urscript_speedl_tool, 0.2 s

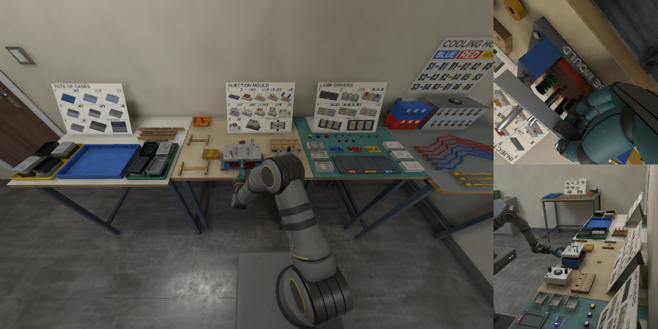R -22 595 552, -2 -51 86, -4 86 51, 16, tips 12 27 103, 20 55 105, 6 57 105. Base. Head 0 48. Camera 674, 0 74 67, 100 0 0

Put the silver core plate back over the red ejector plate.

speedl(in_tool([0.005, 0.016, -0.015, 0.00, 0.00, 0.00]), a=5)
rq_move(250)
set_thumb([0.000, 0.000, 0.000])
set_index([0.000, 0.000, 0.000])
set_middle([0.000, 0.000, 0.000])
set_base([0.000, 0.000, 0.00])
set_head([0.00, 0.00])
